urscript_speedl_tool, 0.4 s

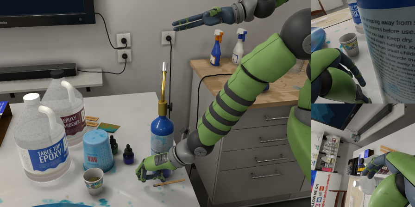R 110 218 885, -76 -1 -65, -59 43 68, 118, tips 15 -28 141, 23 110 144, 6 110 144. L -5 692 688, -10 96 27, 99 7 11, 30, tips 16 -9 146, 15 -73 144, 6 -34 81. Camera 722, 0 50 86, 100 0 0

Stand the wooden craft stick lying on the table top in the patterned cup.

speedl(in_tool([0.000, 0.000, 0.000, 0.00, 0.00, 0.00]), a=5) # right
rq_move(0) # right
set_thumb([0.000, 0.000, 0.000]) # right
set_index([0.000, 0.000, 0.000]) # right
set_middle([0.000, 0.000, 0.000]) # right
speedl(in_tool([-0.010, 0.002, 0.032, -0.01, 0.02, 0.00]), a=5) # left
rq_move(192) # left
set_thumb([0.000, 0.000, 0.000]) # left
set_index([0.000, 0.000, 0.000]) # left
set_middle([0.000, 0.000, 0.000]) # left
